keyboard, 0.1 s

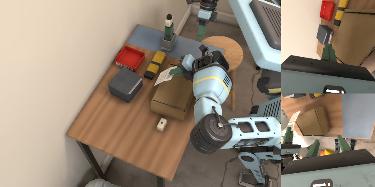R 195 985 924, -18 89 -43, 36 47 81, 60. L 65 997 740, -71 63 31, 58 78 -26, 0. Base. Camera 1944, -6 84 54, 100 7 0

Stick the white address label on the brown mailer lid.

L> d7 r1 q1
